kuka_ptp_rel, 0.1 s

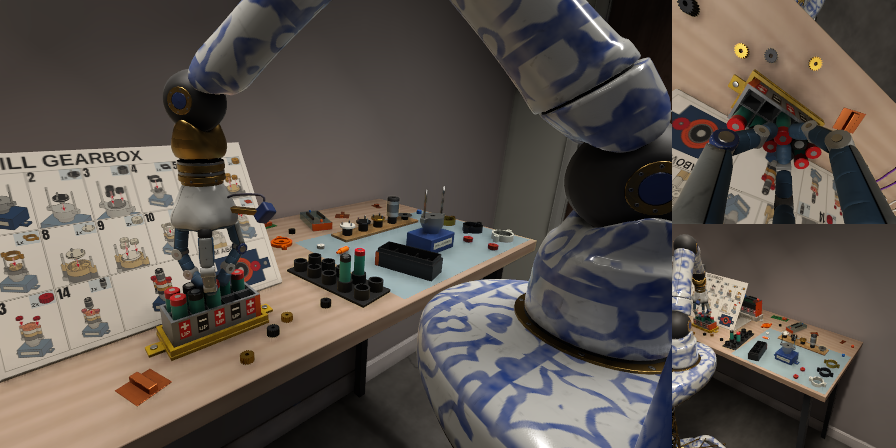R joints -40 35 6 97 -5 47 -57, 412 342 88, 2 1 -100, -26 97 0, 15, tips 0 -16 145, 13 7 145, -14 8 146. Torso joints 592. Base. Camera -84 436 332, 81 -50 -30, -52 -85 2

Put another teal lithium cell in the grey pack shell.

GRIP(0.9)
SET_thumb({thumb_x 0.0, thumb_y -7.1, thumb_z 3.0})
SET_index({index_x 8.3, index_y 5.1, index_z 5.4})
SET_middle({middle_x -8.8, middle_y 5.2, middle_z 5.5})
